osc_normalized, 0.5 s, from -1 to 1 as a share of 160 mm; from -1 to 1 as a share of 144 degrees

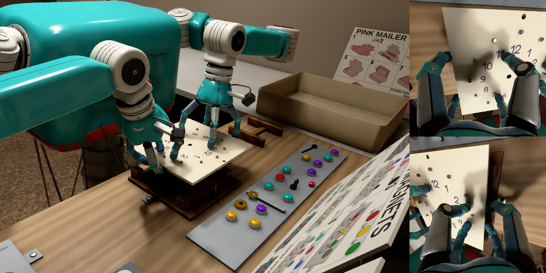R 354 -121 89, 2 39 -92, -75 -60 -27, 38, tips 0 -25 123, 26 0 123, 0 26 123, -26 0 123. L 364 30 91, -1 -15 -99, 65 -75 11, 107, tips 0 60 123, 61 0 123, 0 -61 123, -60 0 123. Base. Camera 735 -515 419, -51 73 -46, 80 60 6

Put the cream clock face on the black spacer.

[-0.001, -0.125, 0.000, 0.000, 0.000, 0.000, 0.63, 0.000, 0.000, 0.000, 0.000, 0.000, 0.000, 0.000, 0.000, 0.000, 0.000, 0.000, 0.000, -0.001, -0.123, -0.004, -0.002, 0.001, 0.002, -0.46, 0.000, 0.000, 0.000, 0.000, 0.000, 0.000, 0.000, 0.009, 0.000, 0.000, 0.000, 0.000, 0.000, 0.000, 0.000]
